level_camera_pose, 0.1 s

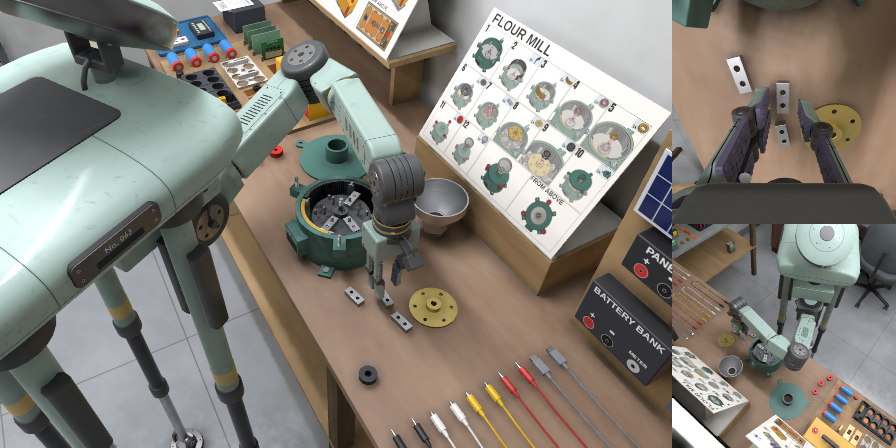R 88 795 633, 0 100 0, 90 0 44, 30. Base. Camera 1651, 0 71 70, 100 0 0
R522699408500600500590500544030 B500500500

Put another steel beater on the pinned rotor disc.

R522700408500600499590500544030
